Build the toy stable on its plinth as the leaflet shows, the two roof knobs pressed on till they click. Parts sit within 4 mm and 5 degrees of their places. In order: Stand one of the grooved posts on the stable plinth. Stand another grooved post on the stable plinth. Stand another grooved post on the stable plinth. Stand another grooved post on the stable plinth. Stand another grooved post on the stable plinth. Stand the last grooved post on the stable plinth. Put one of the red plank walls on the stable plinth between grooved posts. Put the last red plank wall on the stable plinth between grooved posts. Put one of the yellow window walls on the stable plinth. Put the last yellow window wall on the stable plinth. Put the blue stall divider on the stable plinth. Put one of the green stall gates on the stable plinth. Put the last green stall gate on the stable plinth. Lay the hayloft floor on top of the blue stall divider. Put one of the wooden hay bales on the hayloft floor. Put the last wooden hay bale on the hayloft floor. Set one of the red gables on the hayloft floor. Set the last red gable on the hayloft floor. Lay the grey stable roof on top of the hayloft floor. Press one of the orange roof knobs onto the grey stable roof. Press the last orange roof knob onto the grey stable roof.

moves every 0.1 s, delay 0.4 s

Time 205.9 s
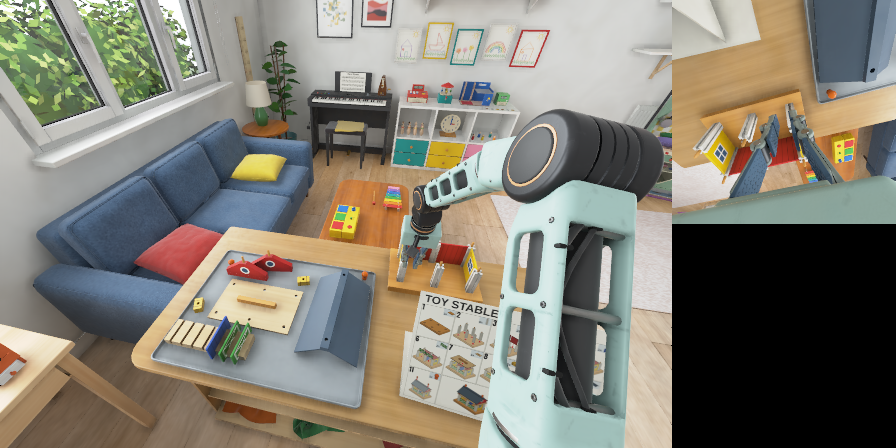C540 R549658392505598520402500521020e550534311

R448503485498500500500
R448503485
R447503485
R448502485
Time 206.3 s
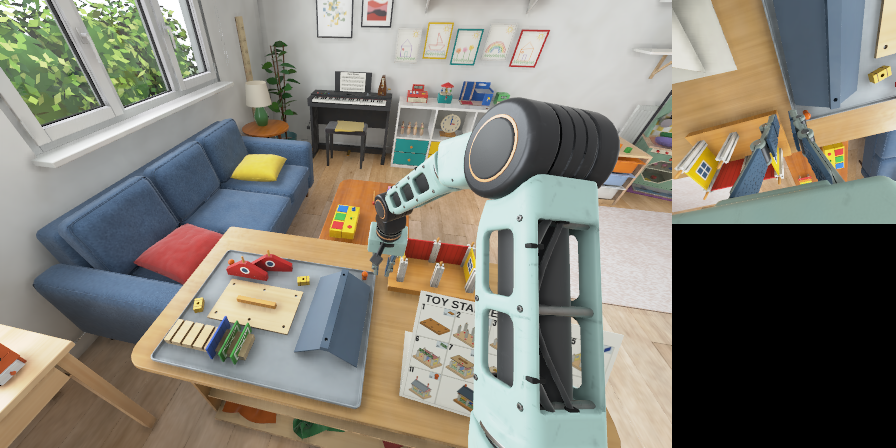C540 R529659386504598519402500521020e541532310

R448502485499500501500
R448503485
R447503485
R447503485499499500500e476508500
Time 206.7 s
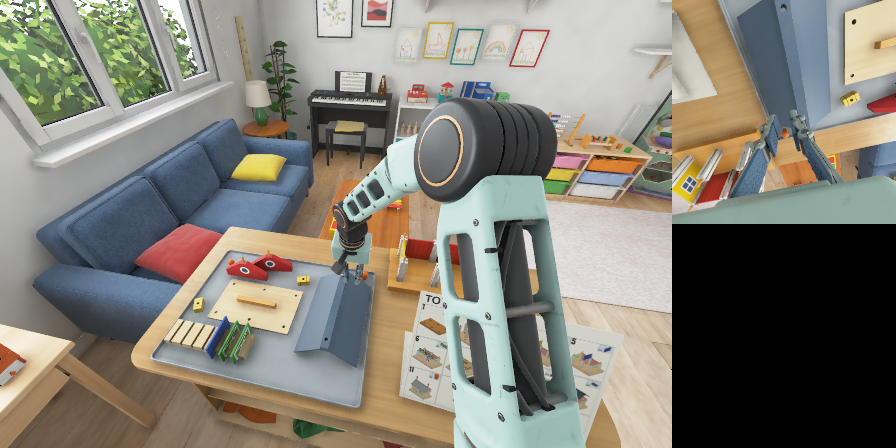C540 R506660380504598517402500521020e528532309

R448503485
R449503486499500501500
R447503485499500501500
R448503485
